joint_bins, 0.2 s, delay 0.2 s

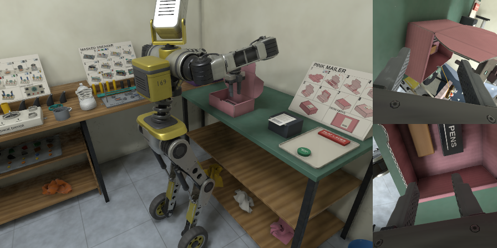R joints 102 19 -111 99 96 -74 -8, 423 -53 124, 3 -6 -100, 100 -8 3, 44. L joints 75 36 -81 30 142 -94 -13, 557 252 152, -8 -87 -50, -2 -50 87, 64. Torso joints 418. Base. Camera -533 -935 642, 49 72 -48, 81 -59 -6

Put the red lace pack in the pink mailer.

132 153 120 136 118 120 113 102 128 128 128 128 128 128 128 149 128 128 128 128
